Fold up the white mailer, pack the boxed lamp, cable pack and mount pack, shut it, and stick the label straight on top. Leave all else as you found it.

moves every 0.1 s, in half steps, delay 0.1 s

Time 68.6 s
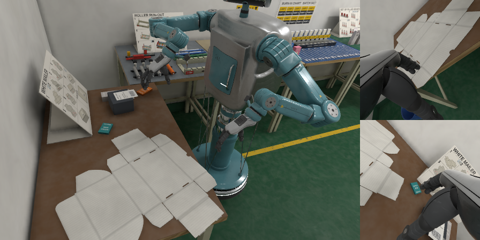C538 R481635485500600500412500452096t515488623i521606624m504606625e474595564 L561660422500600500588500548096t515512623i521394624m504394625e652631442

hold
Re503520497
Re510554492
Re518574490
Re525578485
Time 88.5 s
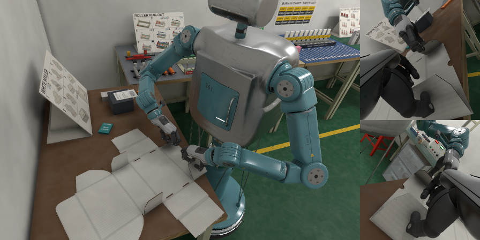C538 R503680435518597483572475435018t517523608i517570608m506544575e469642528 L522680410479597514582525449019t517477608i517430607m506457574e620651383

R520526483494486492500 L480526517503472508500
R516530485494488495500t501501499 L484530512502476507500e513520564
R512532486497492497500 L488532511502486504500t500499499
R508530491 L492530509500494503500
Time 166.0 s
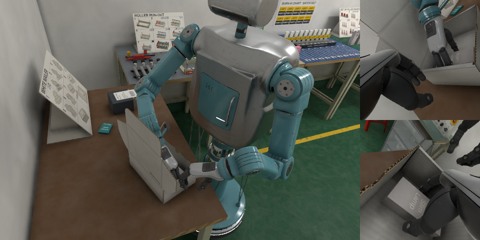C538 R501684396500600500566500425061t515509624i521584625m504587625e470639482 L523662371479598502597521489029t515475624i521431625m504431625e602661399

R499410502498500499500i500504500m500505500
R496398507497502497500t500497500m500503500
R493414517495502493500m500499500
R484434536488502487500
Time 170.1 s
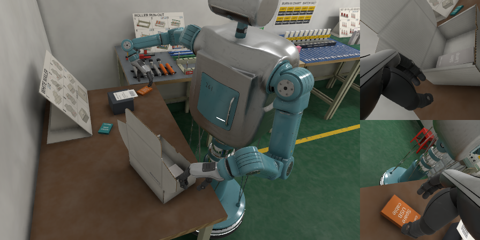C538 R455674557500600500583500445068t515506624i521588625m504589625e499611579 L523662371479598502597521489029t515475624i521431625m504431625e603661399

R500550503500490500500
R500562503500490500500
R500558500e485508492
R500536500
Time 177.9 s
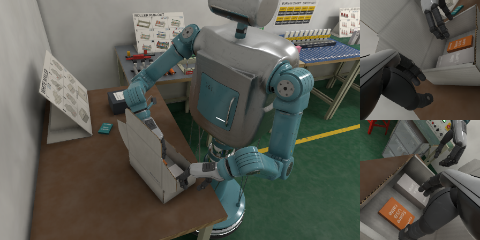C538 R486664414500600499566500425086t515496624i521597626m504597625e463638497 L523662371479598502597521489029t515475624i521431625m504431625e602661399

R444490558
R435502568
R431506573
R428508576500504500500
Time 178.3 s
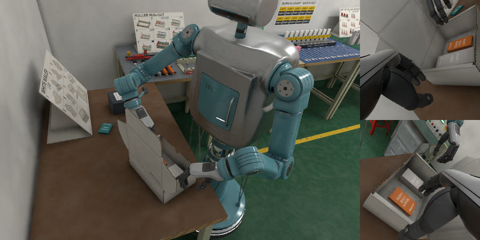C538 R475661425500600499566500425087t515495624i521598626m504598625e459635508 L523662371479598502597521489029t515475624i521431625m504431625e602661399

R428508576502510501500
R428508576503524500500
R427508574501538498500
R427510574500546500500
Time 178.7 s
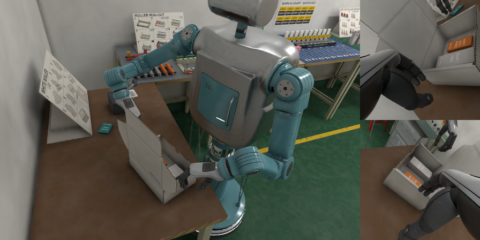C538 R460662441500600500559500419087t515495624i521598626m504598625e458631526 L523662371479598502597521489029t515475624i521431625m504431625e602661399

R427508571502546501500
R421506563502546501500
R414506555500546500500e515476550
R411506547500544500500
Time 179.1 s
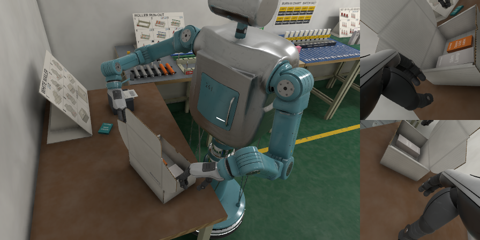C538 R444664456500600500529500404087t515495624i521598626m504598625e461624543 L523662371479598502597521489029t515475624i521431625m504431625e602661399

R412508540500542500500
R425514528500536503500
R445524521502528501500
R468538512
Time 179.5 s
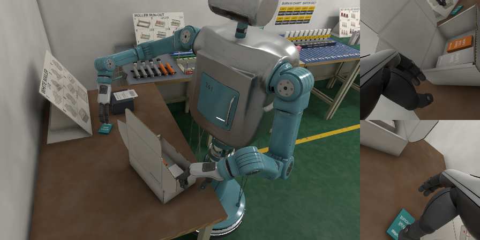C538 R426666464500600500499500400087t515495624i521598626m504598625e462622548 L523663371479598502597521489029t515475624i521431625m504431625e603661399

R486548504500506500500
R497534500
R500512500500500503500
hold
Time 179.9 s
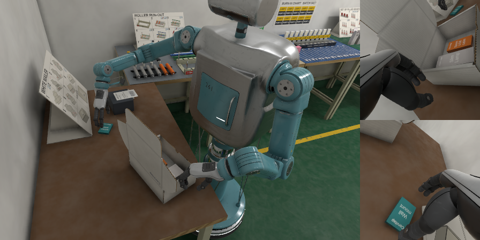C538 R421674466501600500492500400087t515495624i521598626m504598625e463624547 L523663371479598502597521489029t515475624i521431625m504431625e603661399

hold
hold
R501526498
R501550498
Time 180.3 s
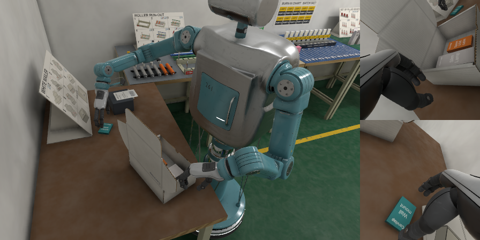C538 R421674466500600500492500400087t515495624i521598626m504598625e463624547 L523662371479598502597521489029t515475624i521431625m504431625e603661399

R503562500
R502558501
R501536498
R500512500
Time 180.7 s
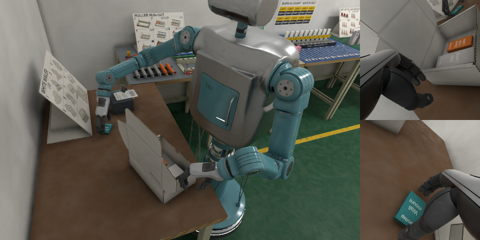C538 R422685466500600500492500400087t515495624i521598626m504598625e465629545 L523662371479598502597521489029t515475624i521431625m504431625e603661399

hold
R500500500t500503500i500498500m500497500
Rt500508500i500493500m500491500
Rt500512500i500489500m500488500
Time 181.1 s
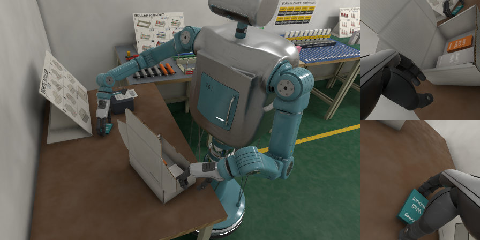C538 R422687466499600500492500400083t515497625i521596626m504596625e466630544 L523662371479598502597521489029t515475624i521431625m504431625e603661399

Rt500511500i500490500m500488500
Rt500504500i500492500m500495500
Ri500501500m500499500
Rt500511500i500497500m500498500
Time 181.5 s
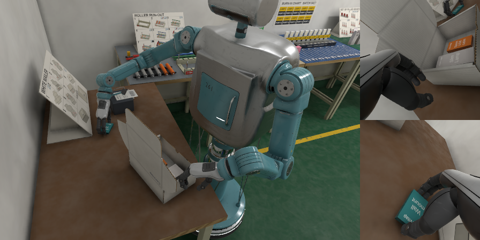C538 R422687465499600500492500400067t515504624i521586626m504586625e466630544 L523662371479598502597521489029t515475624i521431625m504431625e603661399

Rt500520499i500492499m500495499
R500498500t501521499i499488500m500493499
R500488500t501521498i499487499m500491499
R500474500m500490499
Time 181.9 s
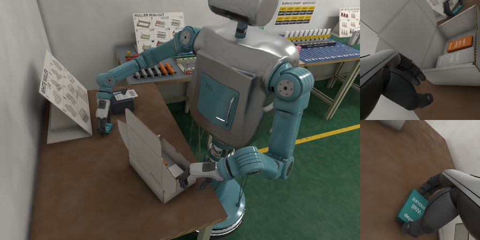C538 R422686465500600500492500400065t515507625i521587626m504587625e466630544 L523662371479598502597521489029t515475624i521431625m504431625e603661399

R500446500
R500428500m500491499
R500448500
R500482500
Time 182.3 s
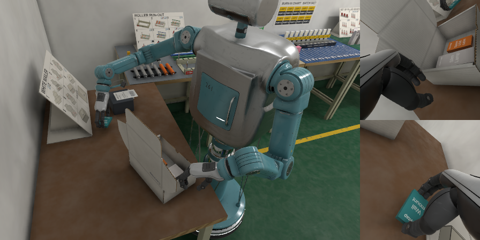C538 R422675465499600500492500400065t515507624i521586625m504586625e464626546 L523662371479598502597521489029t515475624i521431625m504431625e603661399

hold
hold
hold
R537482476500482500500
R572466451500466500500
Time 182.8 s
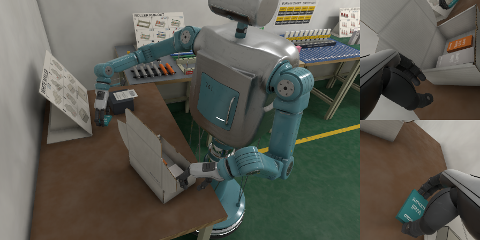C538 R422674465499600500492500400065t515507624i521586625m504586625e464625547 L523662371479598502597521489029t515475624i521431625m504431625e603661399

R590460440500458500500
R590460440501458498500
R588460442500458497500
R587460440498458499500
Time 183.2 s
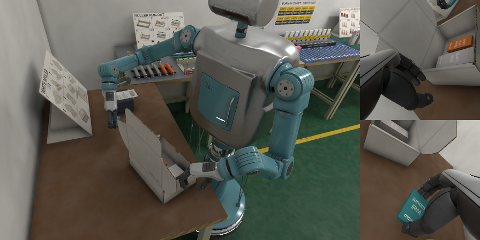C538 R438667454499600500520500402064t515507624i521586625m504586625e461626541 L523662371479598502597521489029t515475624i521431625m504431625e603661399

R588466439498460499500
R587472438500460500500
R583484432501460498500
R582496428501462498500
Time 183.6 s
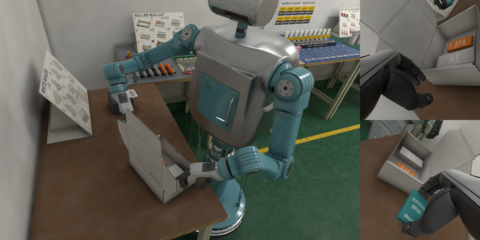C538 R457659442499600500548500412064t515507624i521586625m504586625e458630528 L523662371479598502597521489029t515475624i521431625m504431625e603661399

R581504422500472500500
R580510421498484499500
R577512424498494499500
R572518430
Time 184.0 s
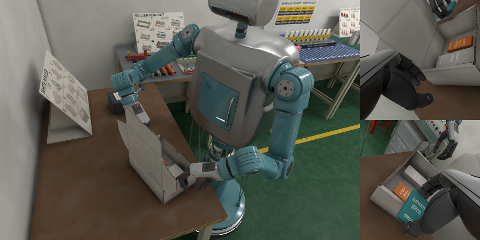C538 R474660426500600500565500424064t515507624i521586625m504586625e459634509 L523662371479598502597521489029t515475624i521431625m504431625e603661399

R557528444
R540544461t500521498i500488500
R521568479
R506584490
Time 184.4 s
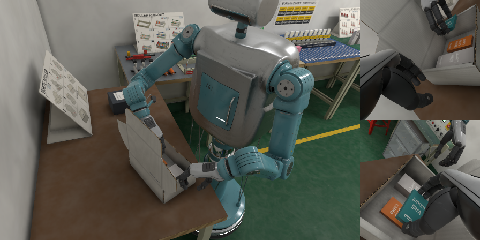C538 R486666413500600500565500424064t515507624i521586625m504586625e464639497 L523662371479598502597521489029t515475624i521431625m504431625e603661399

R500578497
R500560500t500516499i500490500m500493499
R500532500t500505500i500497500m500498500
Rt500499500i500501500m500501500
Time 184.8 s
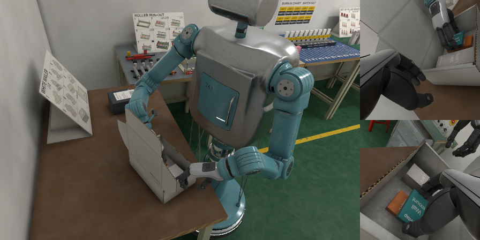C538 R487681412500600500565500424065t515507624i521586626m504586625e468643498 L523662371479598502597521489029t515475624i521431625m504431625e603661399

R500500500t500499500i500502500m500501500
Rt500499500i500502500m500502500
Rt500498500i500502500m500503500
Rt500495500i500505500m500506500
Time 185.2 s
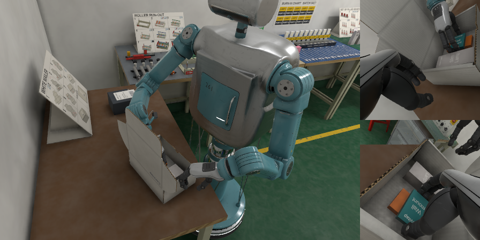C538 R487683412500600500565500424069t515504624i521589626m504588625e469644499 L523662371479598502597521489029t515475624i521431625m504431625e603661399

Rt500496500i500504500
Rt500498500m500503500
hold
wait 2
R500496500 L500496500e507496492
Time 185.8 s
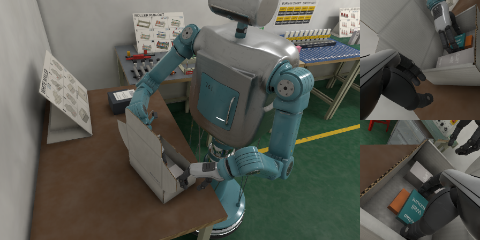C538 R487683412500600500565500424078t515500624i521593626m504593625e469644499 L523662371479598502597521489029t515475624i521431625m504431625e603661399

R500486500e500486500 L500486500e521480479
R500470500e503470500 L500470500e532458470
R500458500e504454501 L502458501e535442467
R500448500e503448500 L502448501e533436465
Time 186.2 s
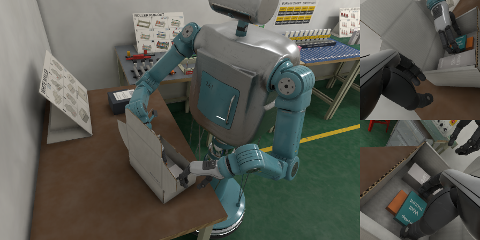C538 R487680412500600500565500424078t515500624i521593626m504593625e469641499 L522659371479598502597521489029t515475624i521431625m504431625e606656395

R500446500e503450500 L500448500e528436468
R500452500e504452501 L500454500e521440476
R500456500e504454501 L500456500e519442482
R500458500e504454501 L500456500e517444483
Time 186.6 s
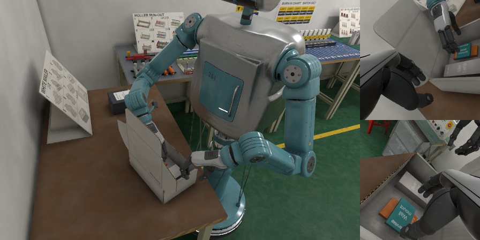C538 R487669412500600500565500424078t515500624i521593626m504593625e469630499 L523648371479598502597521489029t515475624i521431625m504431625e612643388

R500458500e504456501 L500458500e516444485
R500462500e507456501 L500460500e515446486
R500460500e507456501 L500460500e515444486
R500458500e506456500 L500458500e516442485
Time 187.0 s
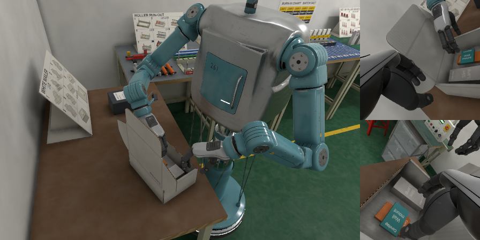C538 R487660412500600500565500424078t515500624i521593626m504593625e471620499 L523639371479598502597521489029t515475624i521431625m504431625e615631385

R500460500e506456500 L500460500e516442485
R500464500e507458501 L498464499e517440483
R500472500e509460502 L500472500e518440486
R500486500e507474501 Le518456486
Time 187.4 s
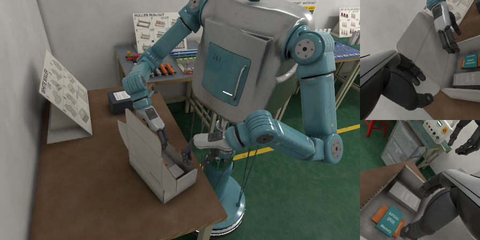C538 R487651412500600500565500424078t515500624i521593626m504593625e472611499 L523631371479598502597521489029t515475624i521431625m504431625e618619381

hold
hold
L498498499
hold
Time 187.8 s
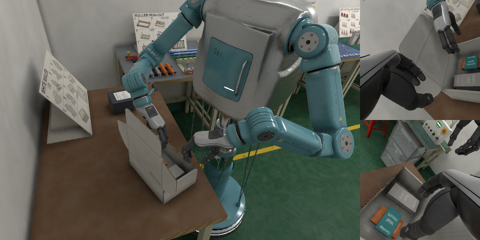C538 R487650412500600500565500424078t515500624i521593626m504593625e473608499 L523630371479598502597521489029t515475624i521431625m504431625e621613380

hold
R485512532t500504500i500498500m500497500 L481464497499486507500
R470526564t500509500i500492500m500491500 L463432494497472513500
R463532579t500512500i500489500m500488500 L457422497494462519500
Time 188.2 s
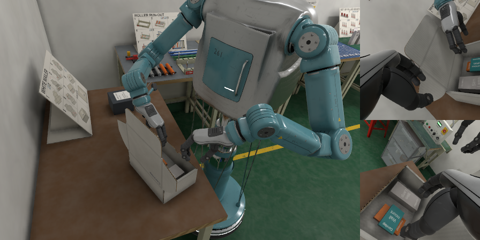C538 R485651416500600500565500424074t515503624i521591626m504592625e472608501 L520625370476597500597524495029t515475624i521431625m504431625e619614380

R464532577t500512500i500489500m500488500 L459428498493454523500
R469532569t500511500i500489500m500488500 L460430497492450525500
R474532557t500510500i500488500m500488500 L463432497493450523500
R484530536t500509500i500494500m500495500 L470450498494462519500
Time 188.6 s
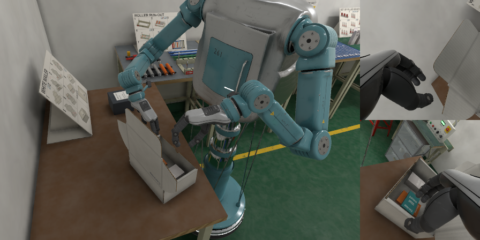C538 R478658432500600500565500424044t515517624i521577626m504576626e471609517 L511609369463592485588540525029t515475624i521431625m504431625e609618384

R493526517t500502500i500495500m500496500 L480470496495476512500
R499516504502498501500t500503500 L490486494498488506500
Ri500496499 L494498495499492504500
R500500497500500500500t501509498i500493498m500496499 L498514496498490506500
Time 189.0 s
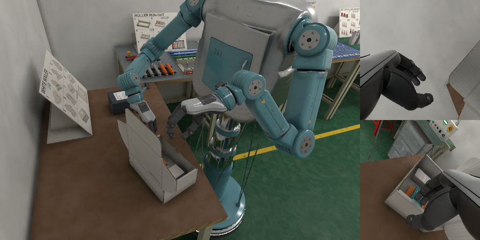C538 R477663435500600500566500425032t515523624i521570626m504570626e472609521 L507603368459588477580547538029t515475624i521431625m504431625e599621389

Rt500501500i500499500m500499500 L501526496496484507500
R500498500i500502501 L505546491497472513500
L506560490495464517500
Rm500501500 L501550496494472513500e519522570
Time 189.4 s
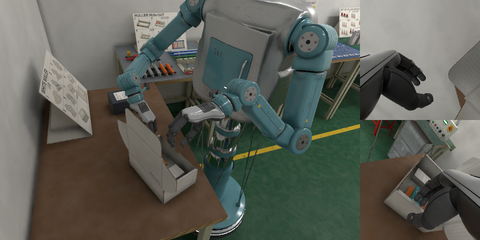C538 R477663435500600500566500425028t515525624i521568625m504569625e472609520 L507610366457585469569553549029t515475624i521431625m504431625e602625397

L492528501495486506500e506508527
L473510506e486498495
L462500510e468498491
L472496507
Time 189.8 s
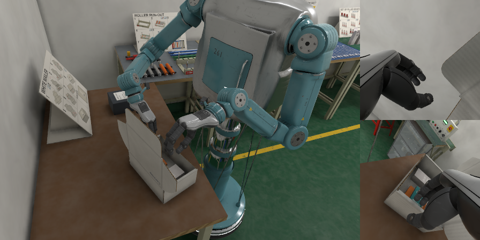C538 R477662435500600500566500425030t515524624i521569626m504569625e472609520 L504615366456582462562558554029t515475624i521431625m504431625e603628406

hold
hold
hold
hold
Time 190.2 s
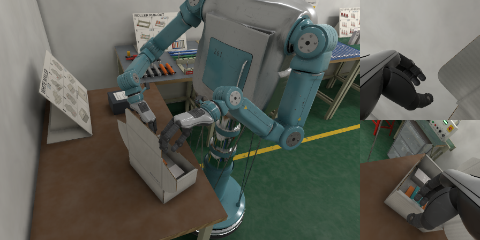C538 R477663435500600500566500425030t515524624i521569626m504569625e472609520 L502615367456582462562558554029t515475624i521431625m504431625e600628405

R500512500 L480502523e488496492
R500522500 L462504544e473494485
R500524500 L454504553e465492480
R500518500 L454502553e460490479
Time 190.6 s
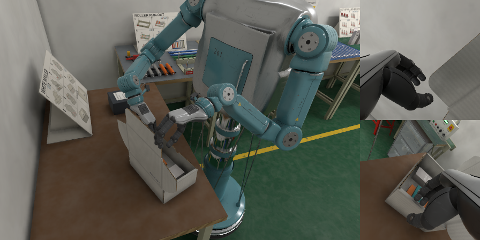C538 R477665435500600500566500425030t515524624i521569626m504569625e472610520 L496616372457582462562558553029t515475624i521431625m504431625e597627403

R501510498 L454502553e458486479
L458504548502500501500t500497500i500501500m500502500e459486480
Ri500502500 L474502530t500495500i500504500m500504500e474490488
Ri500503500 L489500512m500504500
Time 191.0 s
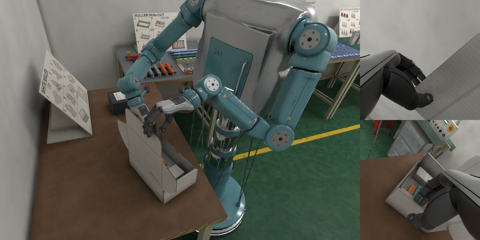C538 R477666435500600499566499425028t515524624i521567625m504569625e473610520 L488616383456582462561558554027t515474624i521432625m504432625e588624399

Ri500504500 Lt500496500i500504500m500504500
Ri500504501 Lt500496500i500504500m500504500
Li500504500m500504500
Ri500504501 Lt500501500i500499500m501500500
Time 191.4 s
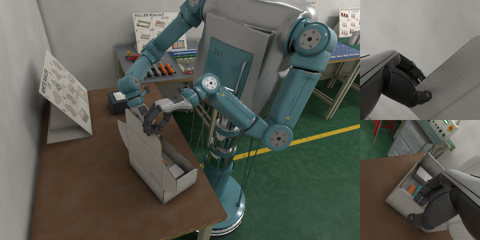C538 R477666435500600499566499425029t515524624i521568625m504569625e473610520 L487616384456582462561558554017t515469624i521437625m504437625e587624399

Ri500504501 Lt500495498i500503499m500502499
Lt500499500i500501500m500500501
Lt500494499i500504499m500502500
Ri500504501 Lt501490497i500506498m500503499
Ri500505501m501501501 Lt500501501i500500501m500501500
Lt500502501i500498501m500501500
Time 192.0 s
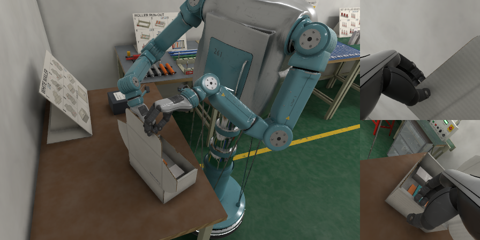C538 R477666435500600499566499425029t515524624i521568625m504569625e473610520 L487616384456582463561558554006t516462623i521442624m504440625e587624399

Lt500497499i500502499m500502499
R500508503i500504501 L500502500499500502500t500502501i500500501m500500501
Rm500500501 L511504509493500508500i500499501m500499501
L524506518487500515500t499505502
